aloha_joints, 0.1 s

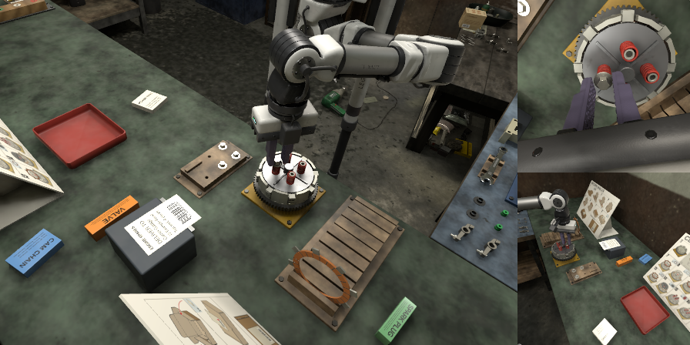R joints -59 104 76 103 73 100 94, 712 43 119, 0 0 -100, -63 78 0, 21. Torso joints 543. Base. Camera 1192 152 610, -64 -20 -74, -36 93 7
[-1.027, 1.808, 1.320, 1.797, 1.276, 1.752, 1.638, 0.19, 0.543, 0.000, 0.000, 0.000]

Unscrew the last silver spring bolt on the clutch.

[-1.031, 1.815, 1.324, 1.800, 1.273, 1.744, 2.155, 0.19, 0.543, 0.000, 0.000, 0.000]
